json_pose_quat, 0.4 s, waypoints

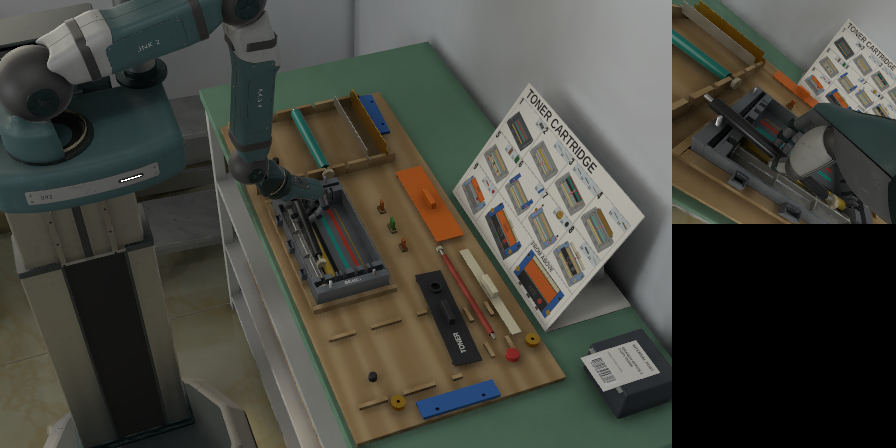R -10 443 66, -11 0 -99, 3 100 0, 13, tips 15 33 124, 24 60 125, 6 60 125. Base. Camera 1275 43 1386, -66 24 -71, 35 94 0
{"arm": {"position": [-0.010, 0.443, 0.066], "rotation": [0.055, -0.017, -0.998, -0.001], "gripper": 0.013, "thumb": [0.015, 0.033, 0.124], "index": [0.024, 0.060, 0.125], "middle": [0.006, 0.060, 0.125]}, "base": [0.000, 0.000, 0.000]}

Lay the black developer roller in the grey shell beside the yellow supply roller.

{"arm": {"position": [-0.011, 0.443, 0.071], "rotation": [0.051, -0.017, -0.999, 0.000], "gripper": 0.000, "thumb": [0.018, 0.058, 0.114], "index": [0.021, 0.046, 0.120], "middle": [0.006, 0.049, 0.120]}}
